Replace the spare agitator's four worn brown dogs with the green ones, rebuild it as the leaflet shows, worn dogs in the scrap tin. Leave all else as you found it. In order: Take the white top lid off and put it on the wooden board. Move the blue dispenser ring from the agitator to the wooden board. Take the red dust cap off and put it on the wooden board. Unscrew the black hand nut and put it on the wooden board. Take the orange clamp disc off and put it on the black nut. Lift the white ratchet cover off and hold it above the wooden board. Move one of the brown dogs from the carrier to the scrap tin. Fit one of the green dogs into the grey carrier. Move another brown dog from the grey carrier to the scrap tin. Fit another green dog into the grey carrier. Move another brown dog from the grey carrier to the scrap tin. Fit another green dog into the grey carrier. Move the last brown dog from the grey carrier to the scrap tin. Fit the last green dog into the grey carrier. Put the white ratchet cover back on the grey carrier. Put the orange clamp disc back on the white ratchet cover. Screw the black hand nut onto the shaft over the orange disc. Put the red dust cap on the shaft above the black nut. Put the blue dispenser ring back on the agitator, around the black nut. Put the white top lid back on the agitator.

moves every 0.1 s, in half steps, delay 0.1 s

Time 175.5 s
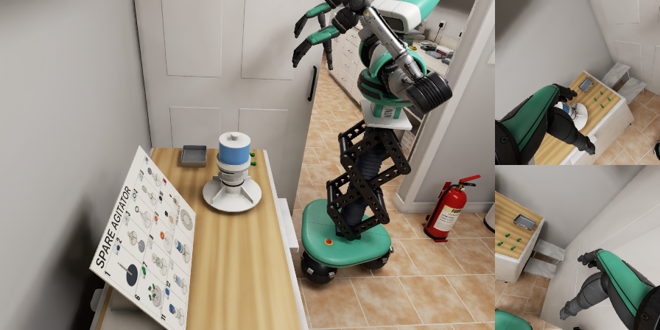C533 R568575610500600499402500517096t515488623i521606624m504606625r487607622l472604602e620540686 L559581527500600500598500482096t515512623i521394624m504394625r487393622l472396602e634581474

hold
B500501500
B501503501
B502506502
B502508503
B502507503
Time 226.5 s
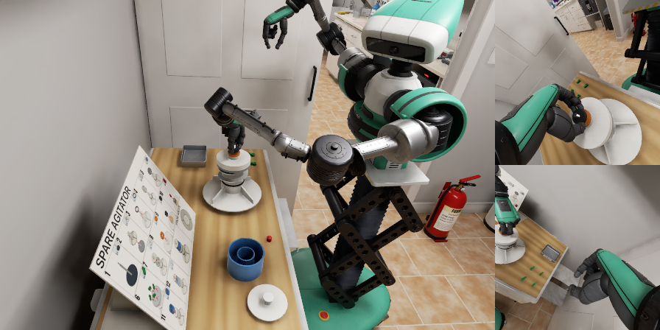C533 R525575558500600500400500491007t515531624i515562625m506544575r490540566l479539559e590576617 L498638478500600500469500405022t512473624i524438625m506435625r490458556l478458551e554604411

L493500502499482501500t512470489r500499500
L493500502
hold
L493500502500498500500
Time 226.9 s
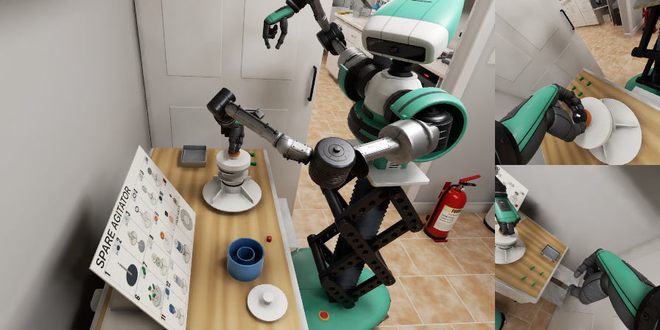C533 R525575558500600500400500491007t515531624i515562625m506544575r490540566l479539559e590576617 L498638478500600500476500403022t515473624i524437625m506435625r490457556l478458551e555604410

hold
L494500500500494500500
L494500500500484500500
L494500500500482500500
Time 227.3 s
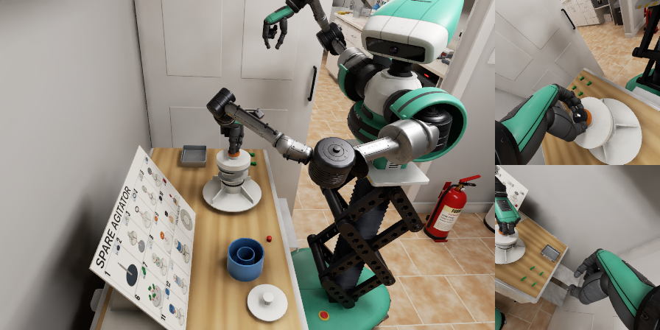C533 R525575558500600500400500491007t515531624i515562625m506544575r490540566l479539559e590576617 L497638478500600500480500402022t517473624i524437625m506436625r490457556l478458551e556604409

L494500500501488501500t506471489i497513495m499515494
hold
Lt497478493i498511497m500508497r500499499
Lt495478493
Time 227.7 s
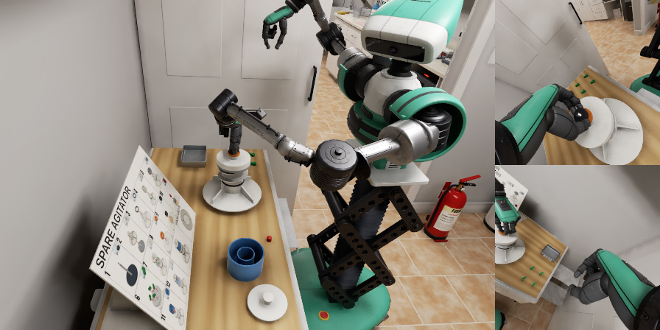C533 R525575558500600500400500491007t515531624i515562625m506544575r490540566l479539559e590576617 L497638478500600500485500401021t524472624i523435625m505438624r490457556l478458551e556605407

Lt494474491i499514496m500510496
L500500500500492500500i499515495e503494491
L501500501500484500500t494475491i499514495
L501500501500474500500t494475491m500510495
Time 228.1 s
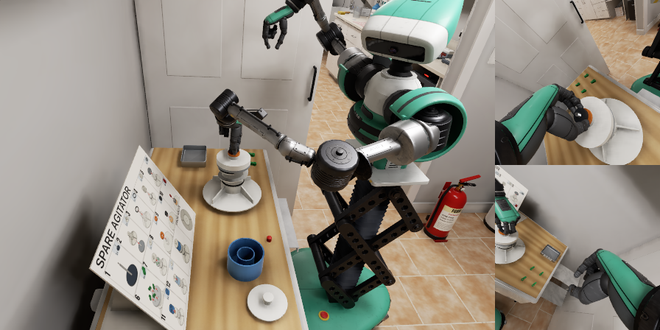C533 R525575558500600500400500491007t515531624i515562625m506544575r490540566l479539559e590576617 L497638478500600500490500400021t521473624i523436625m505437625r490457555l478458550e557604406

L500500500500466500500t494476491i498512496
L500500500499462501500
L497500500499462501500
L497500500500474500500t499476492i499510497
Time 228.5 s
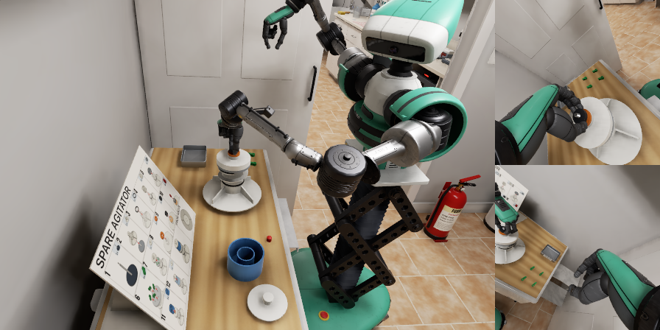C533 R525575558500600500400500491007t515531624i515562625m506544575r490540566l479539559e590576617 L498638478500600500514500401022t516473624i523436625m505436625r490457555l478458550e560604400

hold
hold
hold
hold
L496500499499456501500
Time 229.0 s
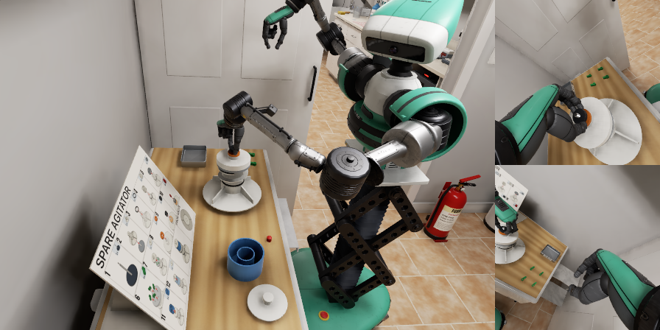C533 R525575558500600500400500491007t515531624i515562625m506544575r490540566l479539559e590576617 L498638478500600500519500402022t515473624i524437625m505436625r490457555l478458550e561604399

L496500499499412501500e524478460
L496498499500390503500e523480464
L496498499501392501500e508498488
L494498497501420501500
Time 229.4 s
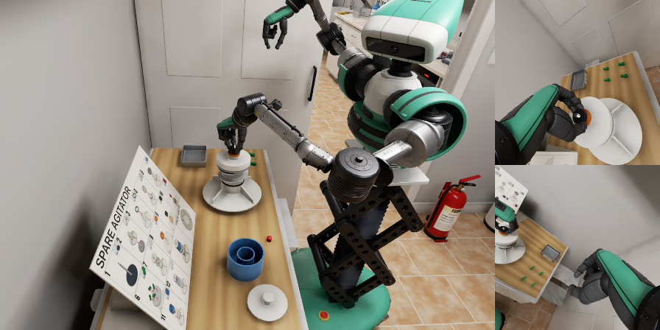C533 R525575559500600500400500491007t515531624i515562625m506544575r490540566l479539559e590576617 L498638478500600499568500427022t515473624i524437625m505436625r490457555l478458550e564602394

L496498499501460501500
hold
hold
hold
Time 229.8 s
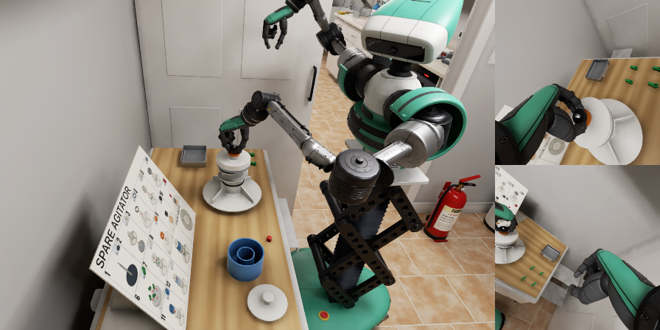C533 R525575559500600500400500491007t515531624i515562625m506544575r490540566l479539559e590576617 L498638478500600500585501448022t515474624i524437625m505436625r490457555l478458550e564603394

L497498497499458499500
L497498497499416499500
L497498497500392500500t499476492i498509497
L499498499500388500500
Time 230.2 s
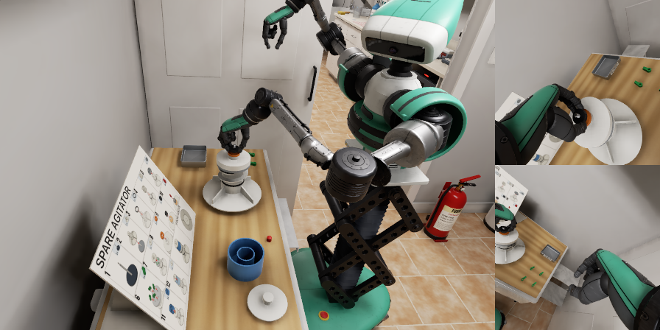C533 R525575559500600500400500491007t515531624i515562625m506544575r490540566l479539559e590576617 L497638478500600500598500481022t515474624i524437625m505436625r490457555l478458550e560602399

L499498499500388500500e456490579
L499498499499390501500
L500498500497390500500e462464590
L503498500499390499500e468438590
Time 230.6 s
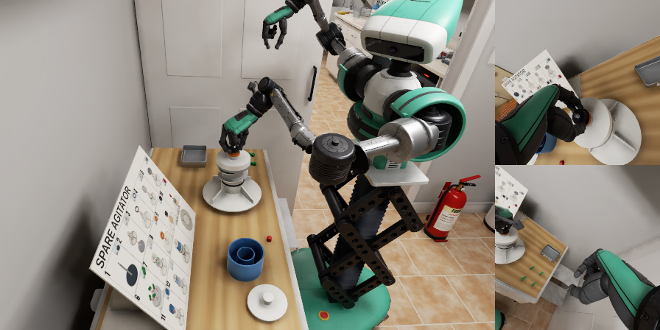C533 R525575559500600500400500491007t515531624i515562625m506544575r490540566l479539559e590576617 L497638478500600501584500554022t512473624i523437625m505435625r490457555l478458550e552600416

L503496500500390500500t503477492e476420590
L503496500500390500500e487420590
L504496501500390500500e495426596
L503496503500390500500e503440599
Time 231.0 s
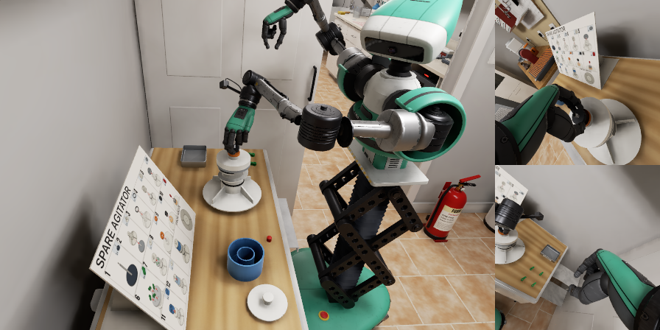C533 R525575558500600500400500491007t515531624i515562625m506544575r490540566l479539559e590576617 L497639478500600500523500597022t512473623i524437625m505435625r490457555l478458550e549584434

L503496503500392500500e509456599
L504496504501398501500e510474592
L503494506501434501500t503478493m500514495
L503494506503472500500
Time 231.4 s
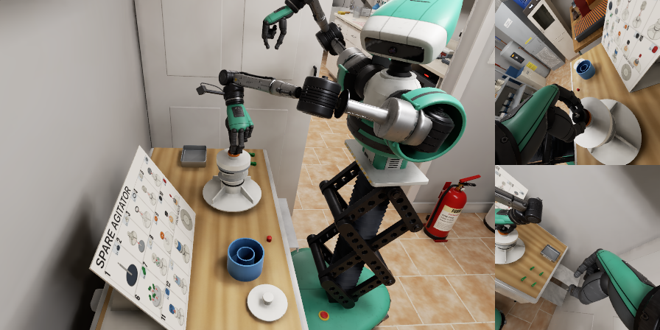C533 R525575558500600500400500491007t515531624i515562625m506544575r490540566l479539559e590575617 L497638477500600499452501588022t513472623i524436625m505434625r490457555l478458550e551579451

hold
hold
hold
L503496503t501489497i499506498m500508497
L501496501t500501500i500501500m500501500
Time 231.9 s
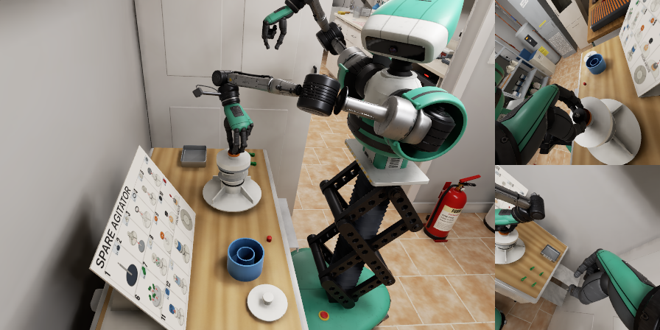C533 R525575558500600500400500491007t515531624i515562625m506544575r490540566l479539559e590575617 L497638477500600499447501585023t514472624i524436625m506434626r490457555l478458550e551579451

Li500499500m500499500
L501496501501510501500t500501500i500498500m500498500
L501500501501548499500t500502500i500498500e496486466
L500502500501590499500t500503500i500498500m500498500e494484434
